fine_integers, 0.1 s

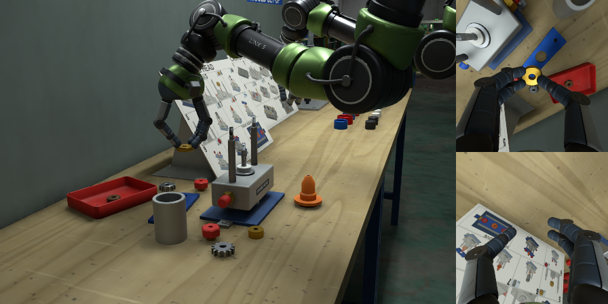R 615 -183 173, -1 0 -100, -86 52 0, 51, tips 0 -35 146, 12 33 147, -12 33 147. L 580 244 143, 0 0 -100, 49 87 0, 17, tips 0 16 142, 12 -18 146, -12 -17 146. Base. Camera -89 862 365, 64 -72 -26, -75 -66 -3
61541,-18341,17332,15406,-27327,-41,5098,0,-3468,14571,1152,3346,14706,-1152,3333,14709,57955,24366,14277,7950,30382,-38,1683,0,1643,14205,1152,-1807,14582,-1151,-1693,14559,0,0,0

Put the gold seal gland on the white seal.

61500,-18329,17355,15410,-27332,-38,5137,0,-3484,14570,1152,3356,14699,-1151,3303,14706,54323,19883,16507,10187,29732,-179,163,0,-952,12801,1151,709,13455,-1151,615,13506,5,11,1
